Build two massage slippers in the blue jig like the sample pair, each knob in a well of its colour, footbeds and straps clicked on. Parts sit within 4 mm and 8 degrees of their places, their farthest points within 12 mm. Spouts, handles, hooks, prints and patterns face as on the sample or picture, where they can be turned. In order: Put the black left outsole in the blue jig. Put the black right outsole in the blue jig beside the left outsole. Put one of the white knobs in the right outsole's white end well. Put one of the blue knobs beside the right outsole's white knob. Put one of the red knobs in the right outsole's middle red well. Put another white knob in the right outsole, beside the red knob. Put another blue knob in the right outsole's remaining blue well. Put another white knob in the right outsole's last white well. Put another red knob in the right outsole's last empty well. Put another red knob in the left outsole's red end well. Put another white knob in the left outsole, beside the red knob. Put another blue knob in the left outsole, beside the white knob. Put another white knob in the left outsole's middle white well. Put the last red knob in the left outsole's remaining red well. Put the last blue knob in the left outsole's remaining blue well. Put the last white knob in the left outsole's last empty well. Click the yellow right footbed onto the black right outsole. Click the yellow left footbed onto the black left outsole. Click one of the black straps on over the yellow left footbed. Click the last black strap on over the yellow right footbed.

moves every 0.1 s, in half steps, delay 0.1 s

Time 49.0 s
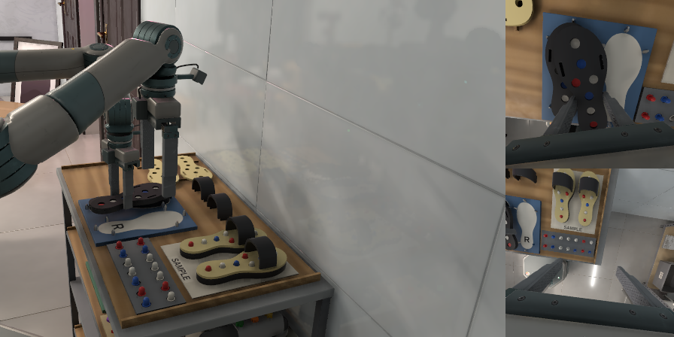C523 R462617483500600501545500411128e409586427 L421679578500600500565500424063e386595654

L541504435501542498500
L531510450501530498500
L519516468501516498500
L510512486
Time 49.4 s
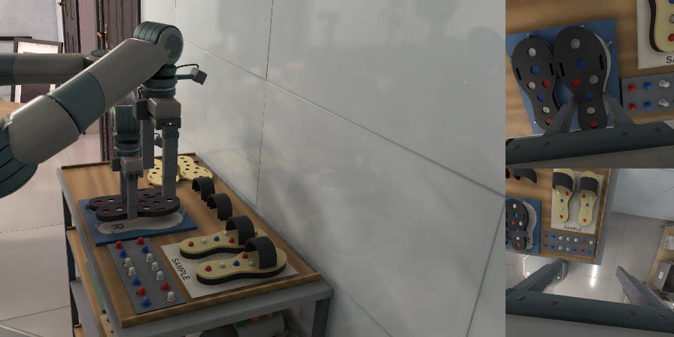C523 R462617483500600501545501411128e409586427 L428680567500600500544501410062e391597641

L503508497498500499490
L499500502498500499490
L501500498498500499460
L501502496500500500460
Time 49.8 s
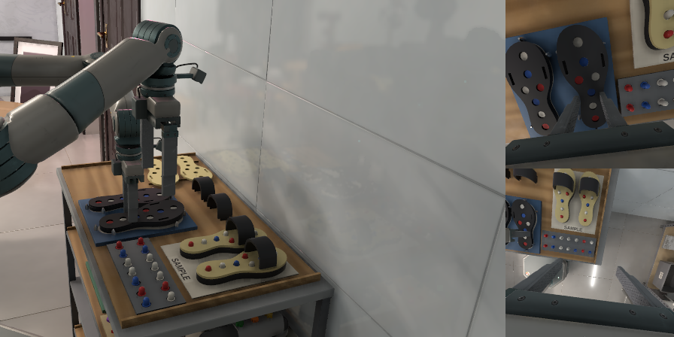C523 R462616484500600500545500411128e410586427 L429682565500600500542500409048e391599639

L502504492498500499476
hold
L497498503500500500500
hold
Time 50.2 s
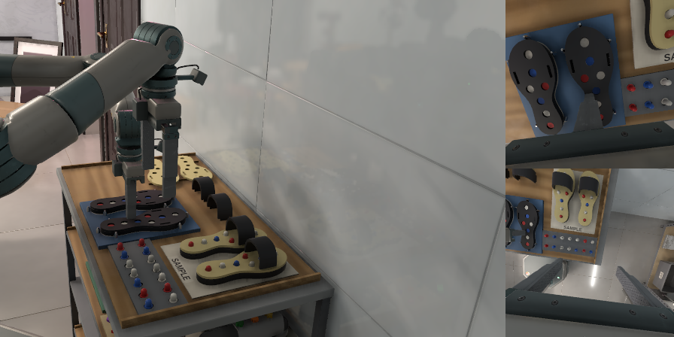C523 R463617482500600501545501411128e409586426 L430682565499600501542502409000e392598639

hold
R499518504500500500460 L495498503500500500540
R506548502500500500460 L498496499500500500540
R510582501500500500460 L499478502500500500540
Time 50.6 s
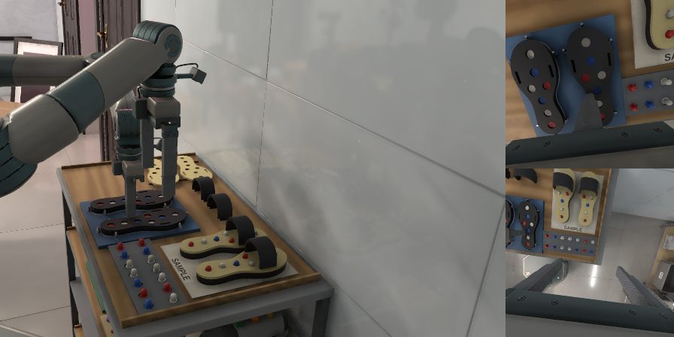C523 R462618484500600500545500411100e409587426 L429682566499600501542502409016e391598639

R512602501500500500460 L501460513500500500540
R514614502500500500460 L503452547498496499540
R513618504501500498480 L507458585498492499520
R515620504 L511470615500488500500
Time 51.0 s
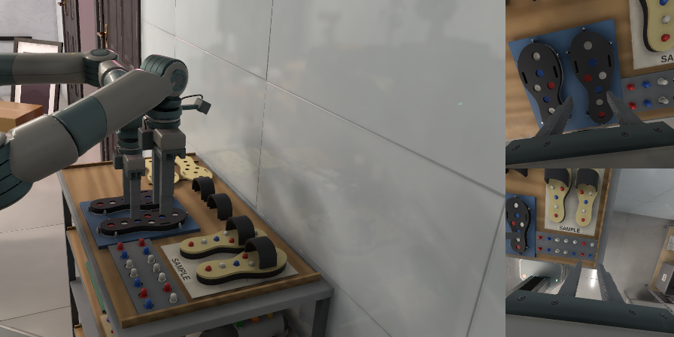C523 R465634483499600500545501411036e408591425 L430677568499600501542501409080e391595642

R513620504 L513478629500488500500
R513620504 L514480633500488500500
R514620502e508514509 L516482633500488500500
R516618502 L516482633500488500500
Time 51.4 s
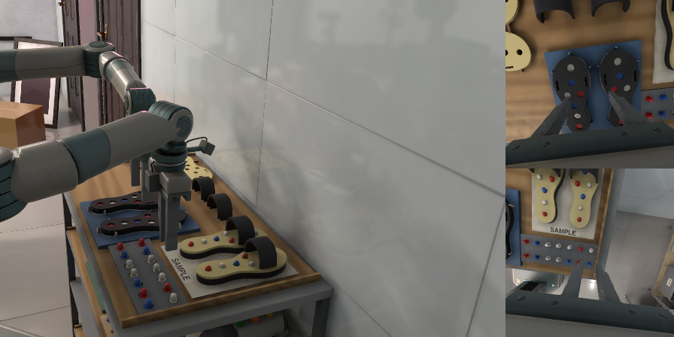C523 R468659484500600500545501411028e408597424 L433672592499600500549501413090e383592662

R514614502 L516484633500486500500
R510594503 L514482635501486498500
R506570502 L514482635501486498500
R502536501 L514482635500488500500
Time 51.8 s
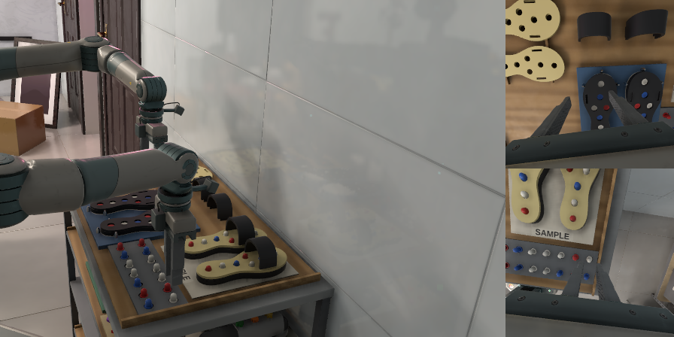C523 R471678485500600501545501411028e410599426 L436669616500600500556500417090e374591677

L514484635500488500500
L516484633500488500500e462494545
R498498501 L516482633501486498500
L516482635501486498500
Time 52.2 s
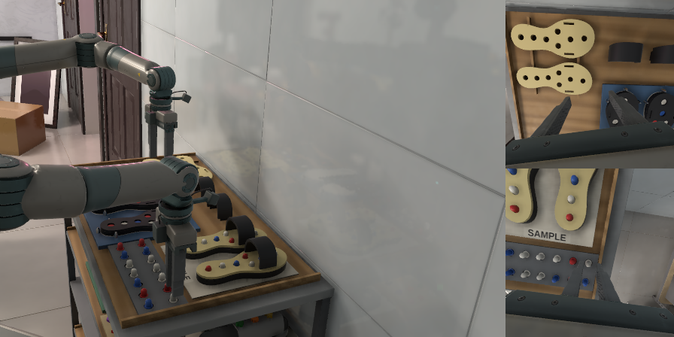C523 R471681485500600501545501411028e410599426 L439667639500600499562500422090e366590686

L514482635501486498500
L516482635500488500500
L515484631502488501500
L511486613502490499500
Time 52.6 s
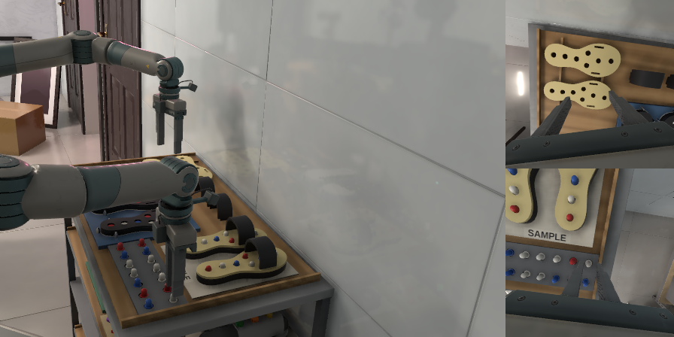C523 R471681485500600501545501411028e410599426 L442664663500600499568499427090e361591692

L508488590502492499500
L504492553
L501494525
hold
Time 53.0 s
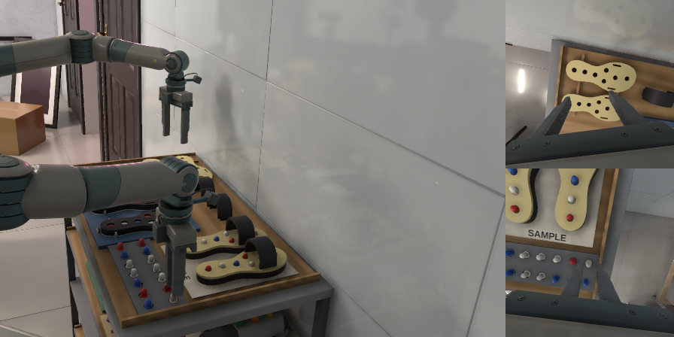C523 R471681485500600501545501411028e410599426 L444662677500600499572500430090e360591693

hold
hold
hold
R498496501498500499500
hold
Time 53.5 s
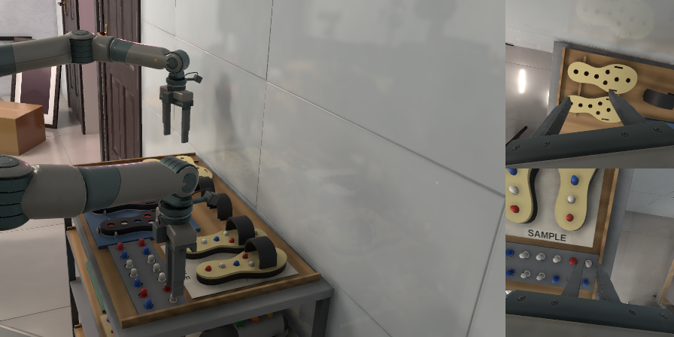C523 R471681485500600501545501411028e410599426 L444662678500600500572500430090e360591693

L495498503
hold
hold
hold
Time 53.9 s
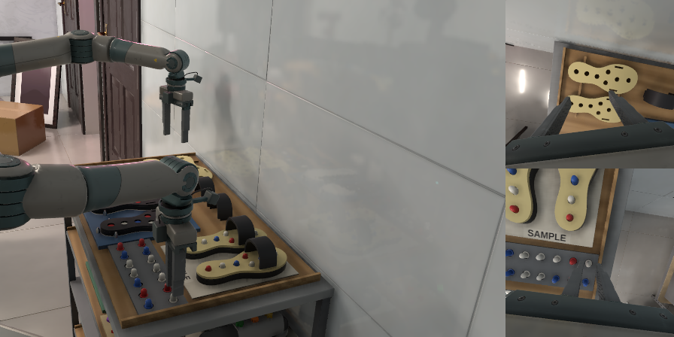C523 R471681485500600500545500411028e410599426 L444662678500600500572500430090e360591693

R498514499
R499530498500502500500
R499536498
R498528499
R498516501500500500500
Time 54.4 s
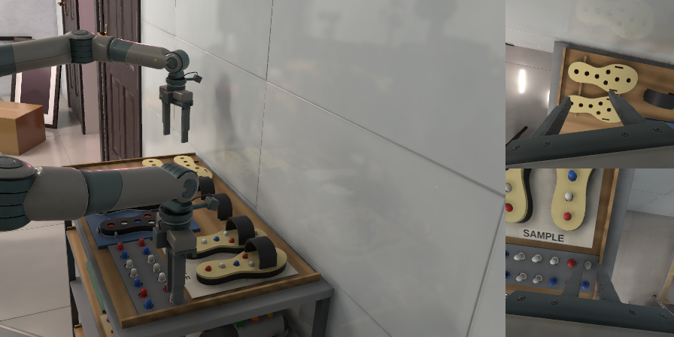C523 R471686484500600500545500411028e411600426 L444662678500600500572500430090e360591693

hold
hold
hold
R498488501
R498474501
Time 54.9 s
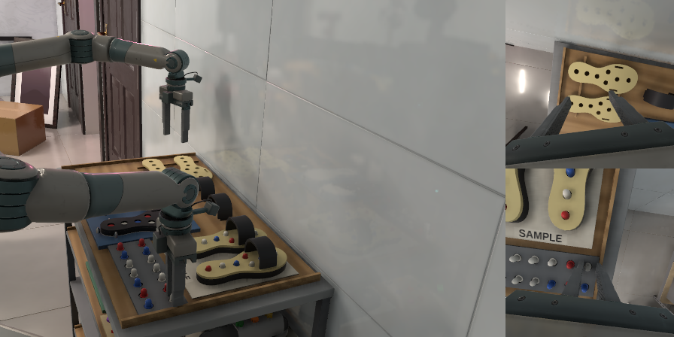C523 R471688484500600500545500411028e411600427 L444662678500600500572500430090e360591693

R498464501
R498464501
R498476499
R498486499
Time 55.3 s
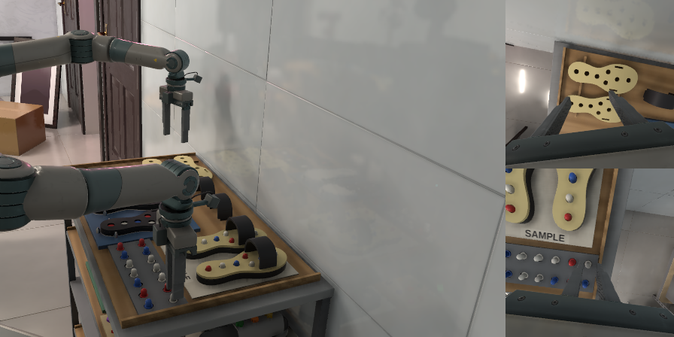C523 R471682484500600500545500411028e410600426 L444662678500600500572500430090e360591693

hold
hold
hold
R495514505
R491528508
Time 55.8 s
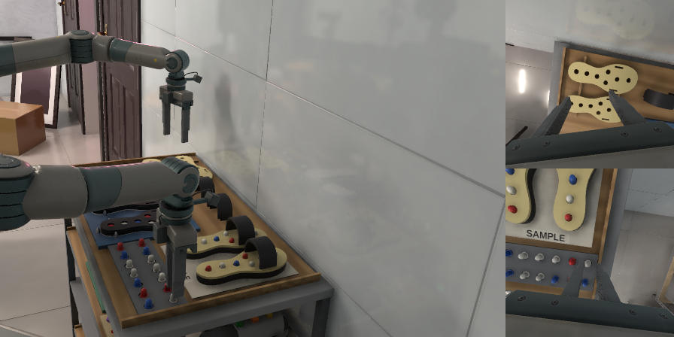C523 R471682484500600500545500411028e410600426 L444662678500600500572500430090e360591693

R492536506
R495528503
R498516501
hold
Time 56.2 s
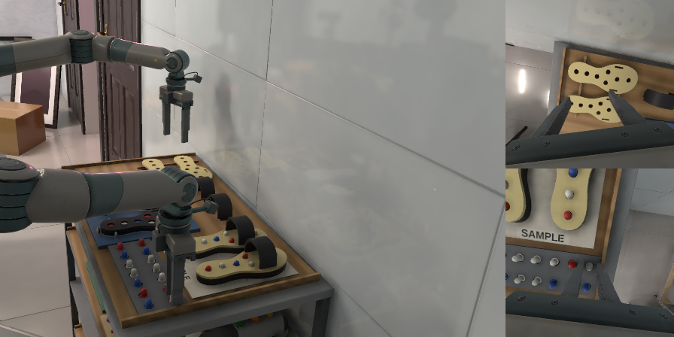C523 R471688485500600500545500411028e411601426 L444662678500600500572500430090e360591693

hold
hold
R496502501502500501471
hold
hold
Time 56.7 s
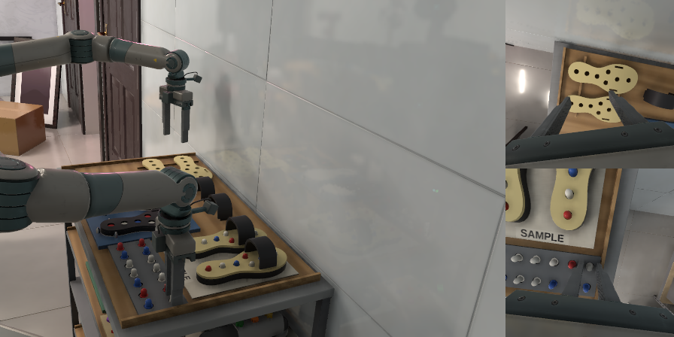C523 R471688485500600500545500411028e411601427 L444662678500600500572500430090e360591693

R498500501500500500500
R498496501
R497478503
R497456512
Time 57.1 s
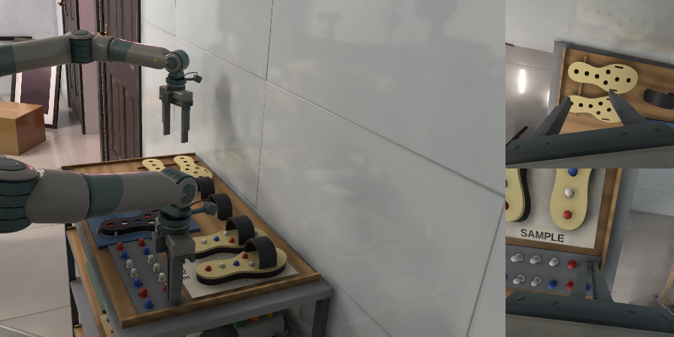C523 R471688485500600500545500411012e411601427 L444662678500600500572500430090e360591693

R493442540e516480517
R488444571e536478533
R484460601e552474550
R483476618
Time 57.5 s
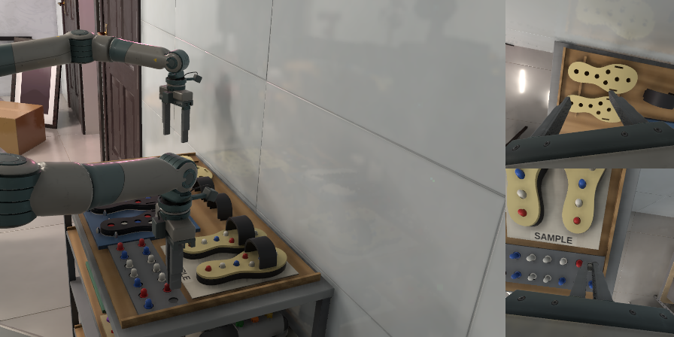C523 R470679493500600500545500411012e415597430 L444662678500600500572500430090e359591693

R482488624
R481494626
R479496627
R480496628
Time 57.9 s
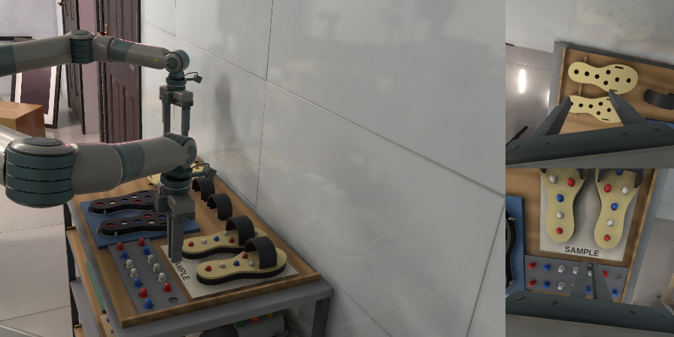C523 R467677515500600500545500411012e426595443 L444662678500600500572500430090e360591693

R480496628e563484599
R480496628
R480494628
R480494628
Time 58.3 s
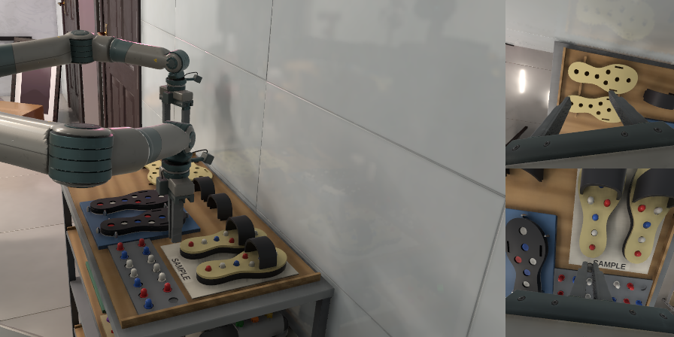C523 R464677537500600500545500411012e437592460 L444662678500600500572500430090e360591693

R480496628
R480496628
R481500626e535494618
R482502622
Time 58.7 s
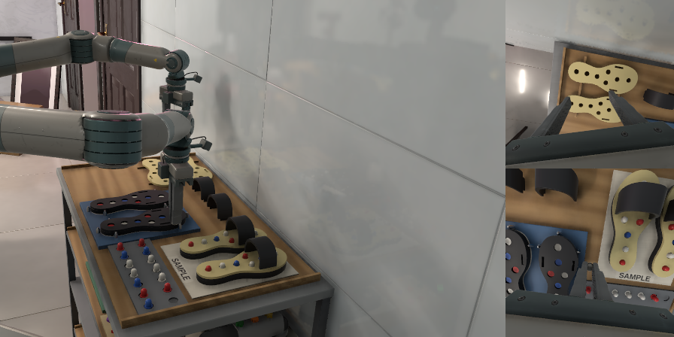C523 R461677557500600500545500411012e443592475 L444662678500600500572500430090e359591693

R485510598
R489514568
R492512535
R496506513
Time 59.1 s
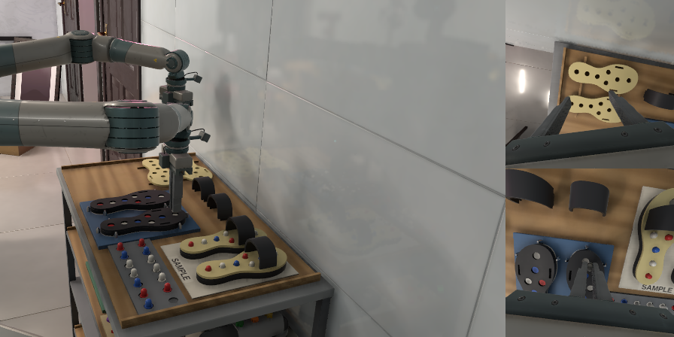C523 R459679576500600500545500411012e447592494 L444662679500600500572500430090e359591693

hold
hold
hold
hold
hold
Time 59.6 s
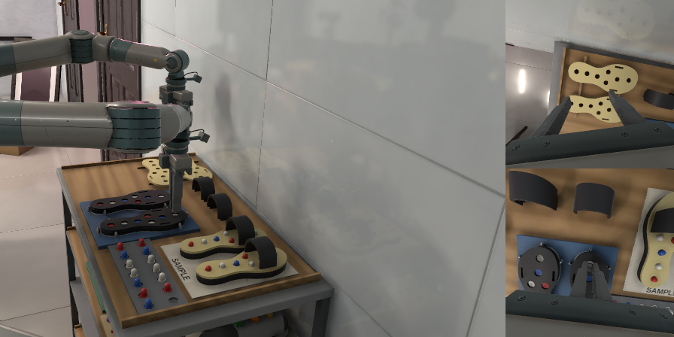C523 R458680577500600500545500411012e447592494 L444662678500600500572500430090e359591693

R501498498
hold
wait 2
R496504499
R496510499
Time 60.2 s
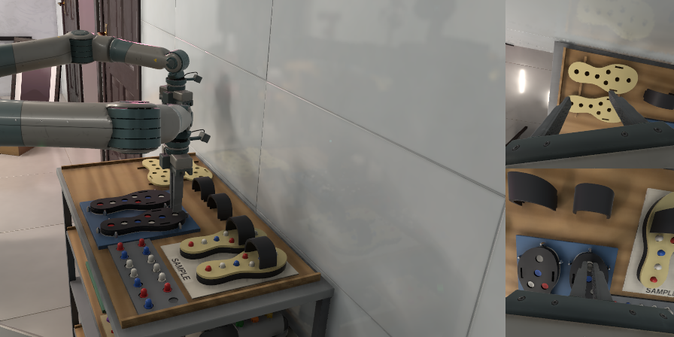C523 R459680577500600500545500411012e447593494 L444662678500600500572500430090e359591693

R496514499
R498512499
R500508500
R498506499
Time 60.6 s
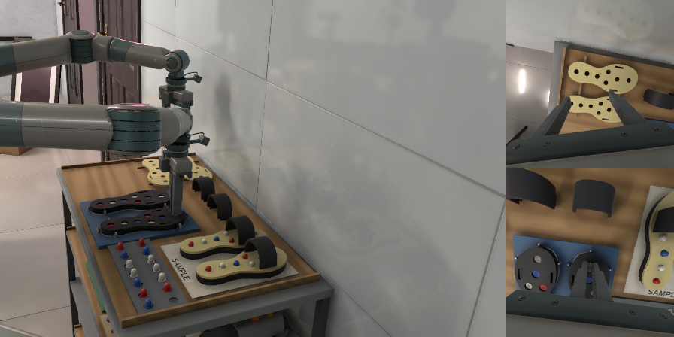C523 R458682577500600500545500411012e447594494 L444662678500600500572500430090e359591693

hold
hold
hold
R498498499500500500510
hold
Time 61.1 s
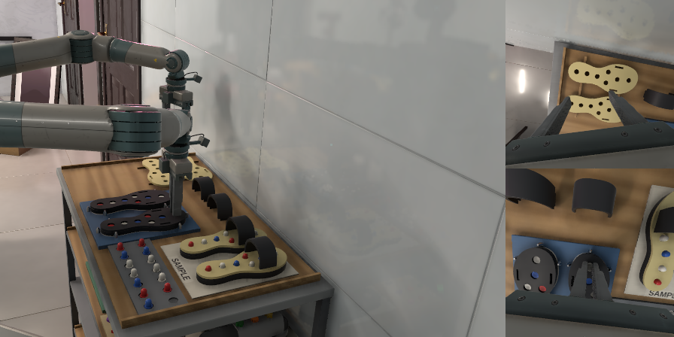C523 R459683577500600500545500411012e447594494 L444662678500600500572500430090e359591693

hold
R498498499
R499486498
R497464495
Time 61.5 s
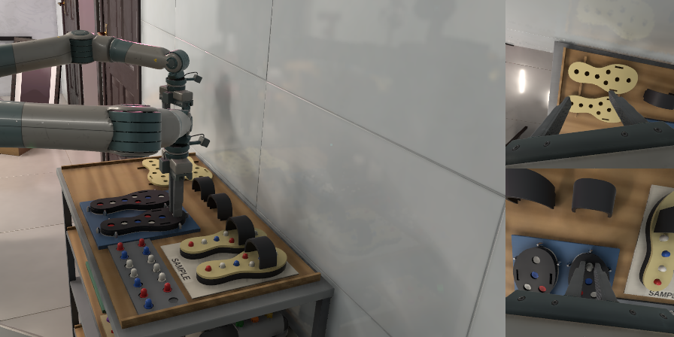C523 R459682576500600500545500411022e447594494 L444662678500600500572500430090e359591693

R497450474
R499450439
R497466401e479480411
R498480377
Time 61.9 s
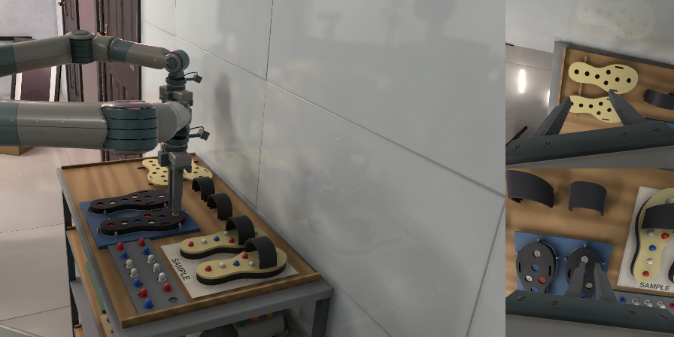C523 R459675570500600500545500411022e446591489 L444662679500600500572500430090e359591693

R496492368 L499498498
R496496366
R496498366
R497498364
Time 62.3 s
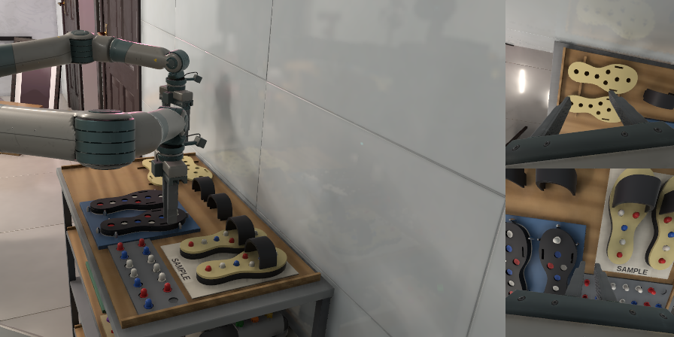C523 R458674547500600501545501411022e440590467 L444662678500600500572500430090e359591693

R497498364
R495498363e433512394
R496498366e430510403
R496498366
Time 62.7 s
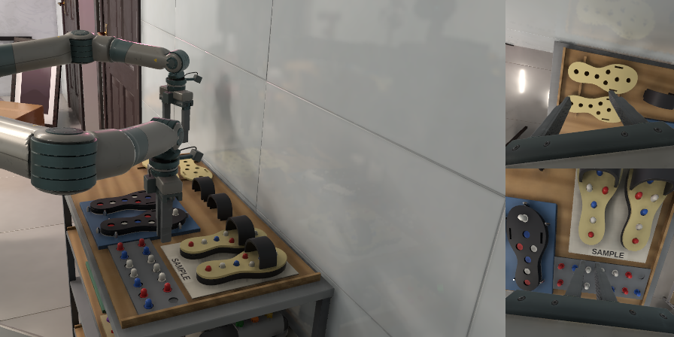C523 R458674520500600501545501411022e425593442 L444662678500600500572500430090e360590693

R496498366
R497498364
R496502366
R496512366
